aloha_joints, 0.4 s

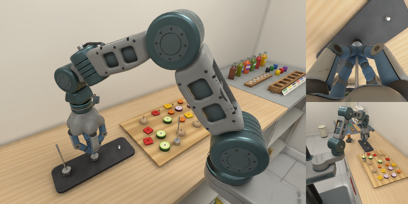R joints -5 -27 27 92 0 60 -148, 579 242 77, 0 0 -100, -100 -2 0, 2, tips 0 -11 158, 11 0 158, 0 10 159, -10 0 159. Torso joints 581. Base. Camera 115 343 516, 67 -53 -52, -62 -78 -1
[-0.091, -0.480, 0.478, 1.611, 0.000, 1.048, -2.587, 0.01, 0.000, -0.011, 0.158, 0.011, 0.000, 0.158, 0.000, 0.010, 0.159, -0.010, 0.000, 0.159, 0.581, 0.000, 0.000, 0.000]

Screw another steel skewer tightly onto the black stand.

[-0.192, -0.342, 0.458, 1.644, -0.001, 1.038, -1.723, 0.00, 0.000, 0.016, 0.141, -0.025, 0.000, 0.131, 0.000, -0.024, 0.132, 0.023, 0.000, 0.132, 0.581, 0.000, 0.000, 0.000]
